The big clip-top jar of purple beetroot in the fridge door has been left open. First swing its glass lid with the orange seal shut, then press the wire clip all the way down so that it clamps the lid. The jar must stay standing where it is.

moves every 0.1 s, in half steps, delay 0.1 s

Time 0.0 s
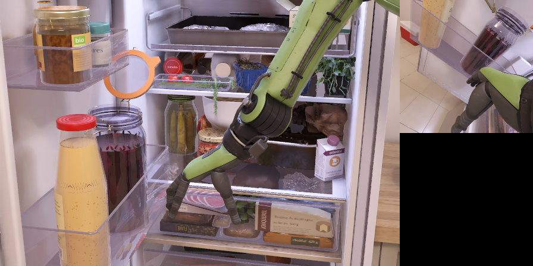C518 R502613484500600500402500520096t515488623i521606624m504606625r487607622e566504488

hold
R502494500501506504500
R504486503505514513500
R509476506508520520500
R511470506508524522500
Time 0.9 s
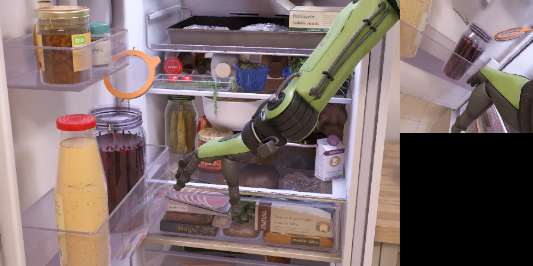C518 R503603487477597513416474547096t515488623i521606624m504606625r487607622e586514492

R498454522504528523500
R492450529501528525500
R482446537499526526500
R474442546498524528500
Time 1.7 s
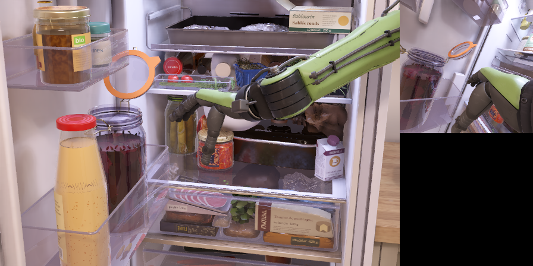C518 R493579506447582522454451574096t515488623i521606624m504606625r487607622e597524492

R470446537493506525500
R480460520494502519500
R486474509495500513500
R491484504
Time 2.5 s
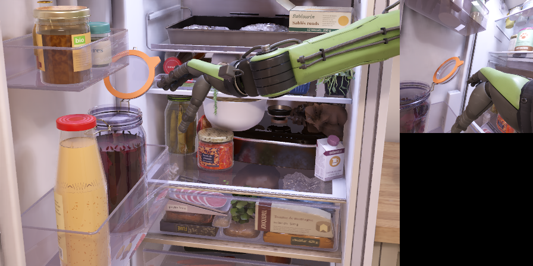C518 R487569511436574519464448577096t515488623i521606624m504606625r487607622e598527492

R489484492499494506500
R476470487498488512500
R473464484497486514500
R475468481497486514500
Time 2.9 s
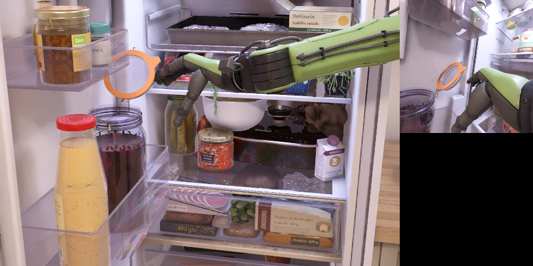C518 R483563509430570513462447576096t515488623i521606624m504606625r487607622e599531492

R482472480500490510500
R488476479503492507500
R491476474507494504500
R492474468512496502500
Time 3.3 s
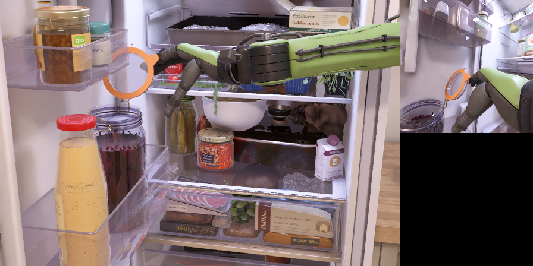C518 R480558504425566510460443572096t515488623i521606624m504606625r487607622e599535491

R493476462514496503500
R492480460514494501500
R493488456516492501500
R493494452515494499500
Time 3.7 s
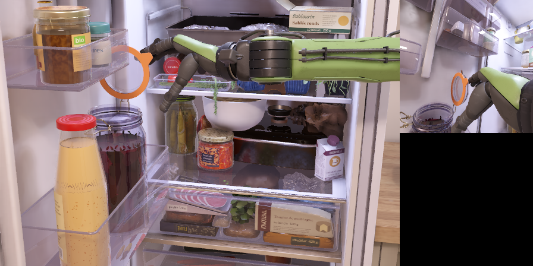C518 R478554496424564514458436564096t515488623i521606624m504606625r487607622e598546489

R496502448513494496500
R499510445511494496500
R504520442507494493500
R508524440505494493500
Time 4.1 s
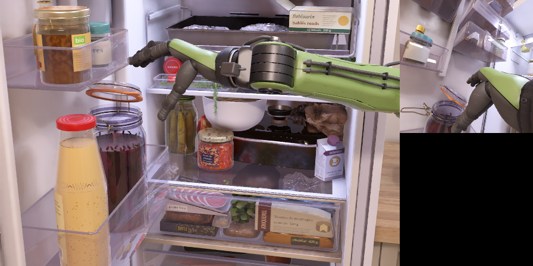C518 R478556484426565516453432557096t515488623i521606624m504606625r487607622e595561484

R509528436505492493500
R509530433504492493500
R505532424502492492500
R496532420502492492500
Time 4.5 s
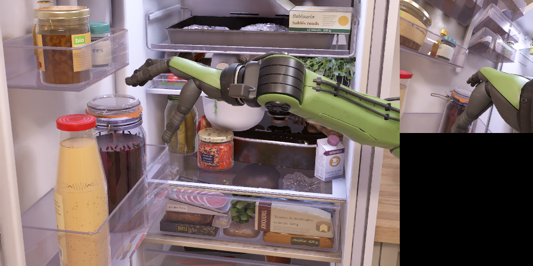C518 R480562470429569514446434552096t515488623i521606624m504606625r487607622e591577474

R478530424501490494500
R462526433501490494500
R454518446501492494500
R455510458501494496500
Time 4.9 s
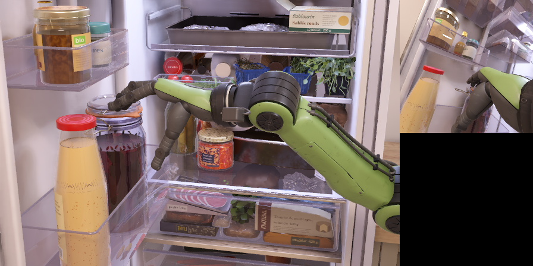C518 R473567456431572510440436548096t515488623i521606624m504606625r487607622e577596451

R472504476500496498500
hold
hold
hold
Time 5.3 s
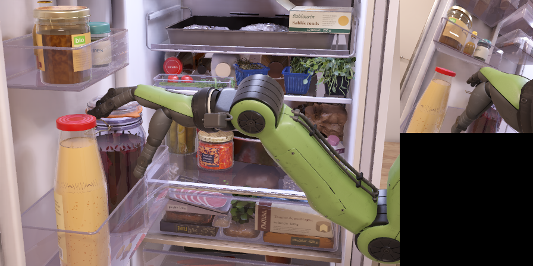C518 R469567453431572509439436547096t515488623i521606624m504606625r487607622e572599445

hold
hold
R483508493497500495500
R470518488495500493500
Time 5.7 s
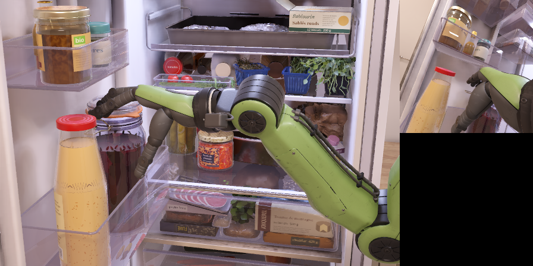C518 R468568452432573509438437547096t515488623i521606624m504606625r487607622e570599443

R472524488494500491500
R484528491494500489500
R495528495496500489500
R502528498498500489500
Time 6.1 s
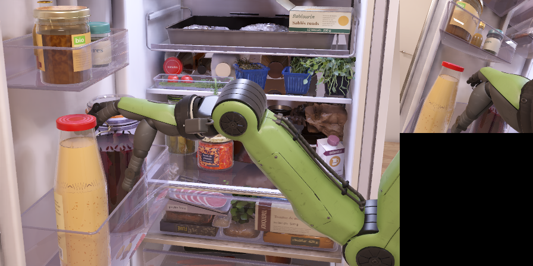C518 R464574450438578506434444550096t515488623i521606624m504606625r487607622e565600437

R504528503498502487500
R503528507501502486500
R502526513503502484500
R503524517503504484500
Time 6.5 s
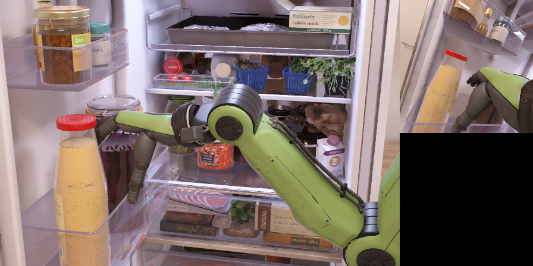C518 R465580452446584507429451550096t515488623i521606624m504606625r488607621e565600437

R504520521503504486500
R504516521504504489500
R504510513
R501502504
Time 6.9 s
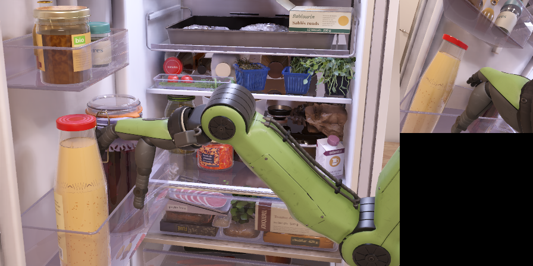C518 R466584456453588510426455551096t515488623i521606624m504606625r488607622e564599439

hold
hold
R516492491499500494500
R534484484500502490500
R547472477498502489500
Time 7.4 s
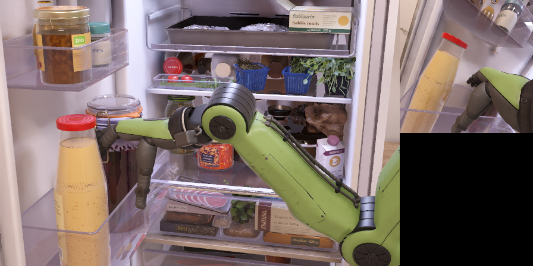C518 R469583454456589510425457551096t515488623i521606624m504606625r488607622e564599439

R558464473498502487500
R565458470498504487500
R565458472496504487500
R556464477498504489500
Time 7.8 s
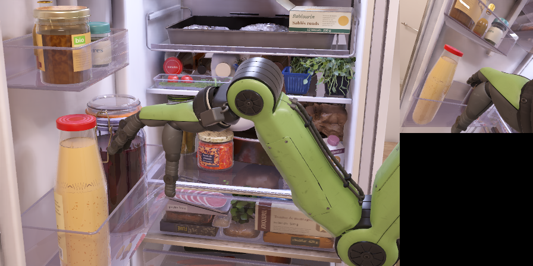C518 R482575449463593509423464553096t515488623i521606624m504606625r488607622e561598439

R542474484498502491500
R522486490
hold
hold
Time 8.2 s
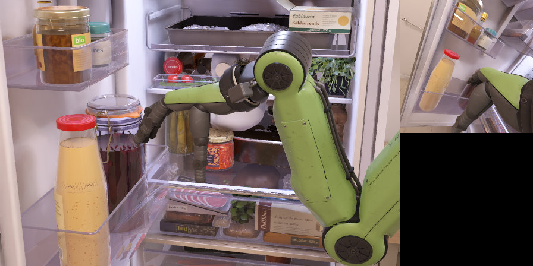C518 R489570446468594509423468555096t515488623i521606624m504606625r488607622e558597439

hold
hold
hold
hold
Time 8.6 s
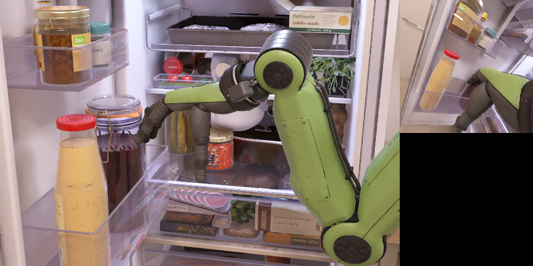C518 R489571446468594509423469555096t515488623i521606624m504606625r488607622e558597439

hold
hold
hold
hold
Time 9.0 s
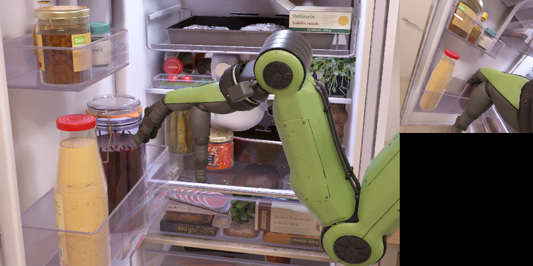C518 R489571446468594509423469555096t515488623i521606624m504606625r488607622e558597439

hold
hold
hold
hold
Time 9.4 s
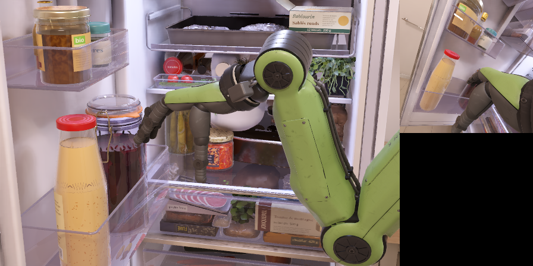C518 R489571446468594509423469555096t515488623i521606624m504606625r488607622e558597439

done
